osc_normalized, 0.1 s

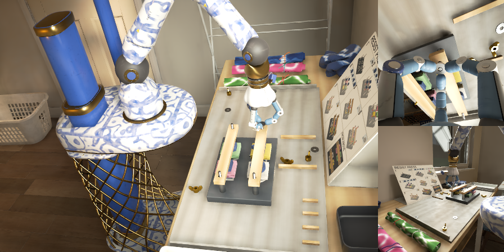R 478 -76 104, 1 1 -100, 63 -78 0, 18, tips 0 -18 132, 14 8 132, -14 8 132. Base. Camera 604 -1027 830, -29 76 -58, 96 23 -18

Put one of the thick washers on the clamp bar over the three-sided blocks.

[0.000, 0.000, -0.017, 0.000, 0.000, 0.000, 0.96, 0.000, 0.000, 0.000, 0.000, 0.000, 0.000, -0.008, -0.001, 0.005, 0.000, 0.000, 0.000]
